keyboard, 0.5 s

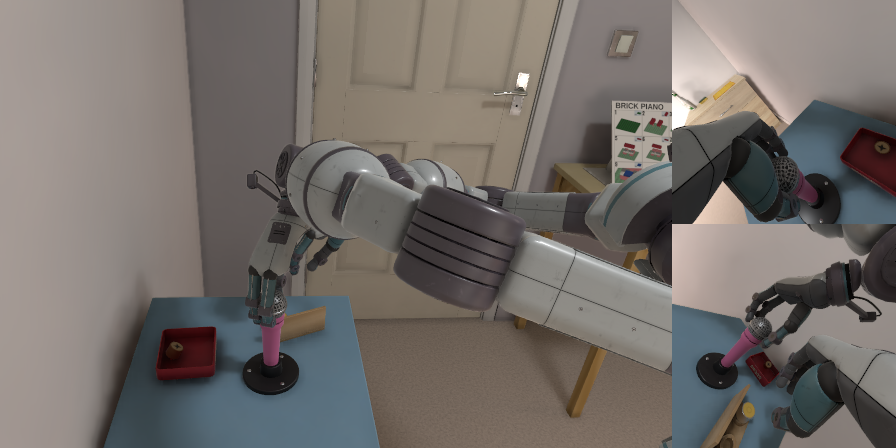R -29 613 928, -38 92 3, -80 -31 -51, 31, tips 21 33 153, 33 84 154, 9 84 154. L -83 603 777, 0 100 1, 23 -1 97, 60, tips 21 -18 153, 30 -98 155, 6 -98 155. Camera 781, 3 48 87, 100 -6 0

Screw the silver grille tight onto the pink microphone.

L> d1 q29 x25 thumb 1 -17 -2 index -1 11 -1 middle 0 6 -1
